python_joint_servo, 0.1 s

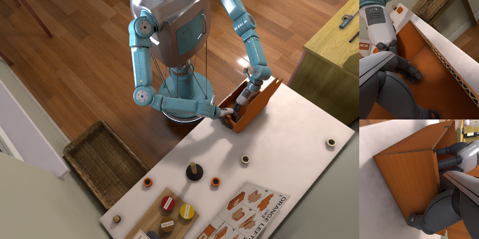R joints 48 41 -51 88 68 -43 -72, 593 -193 831, 60 -7 -80, 6 100 -5, 10, tips 14 34 123, 16 59 124, 4 60 125. L joints 66 -5 -55 42 73 -63 -59, 555 -71 817, 4 -1 -100, -3 100 -1, 66, tips 15 -6 124, 21 -86 126, 4 -87 125. Torso joints 293. Base. Camera 863 -659 2021, -37 23 -90, 70 71 -11
right.servo_j([0.839, 0.709, -0.888, 1.529, 1.190, -0.752, -1.255])
right.gripper.move(0.010)
right.move_thumb(0.014, 0.034, 0.123)
right.move_index(0.016, 0.059, 0.124)
right.move_middle(0.004, 0.060, 0.125)
left.servo_j([1.146, -0.089, -0.966, 0.726, 1.267, -1.104, -1.036])
left.gripper.move(0.066)
left.move_thumb(0.015, -0.006, 0.124)
left.move_index(0.021, -0.086, 0.126)
left.move_middle(0.004, -0.087, 0.125)
torso.move(0.293)
base.move(0.000, 0.000, 0.000)

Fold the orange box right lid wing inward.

right.servo_j([0.934, 0.688, -0.897, 1.495, 1.258, -0.934, -1.186])
right.gripper.move(0.024)
right.move_thumb(0.015, 0.026, 0.123)
right.move_index(0.017, 0.066, 0.125)
right.move_middle(0.004, 0.067, 0.125)
left.servo_j([1.153, -0.106, -0.993, 0.665, 1.296, -1.077, -1.070])
left.move_thumb(0.015, -0.007, 0.124)
left.move_index(0.021, -0.087, 0.125)
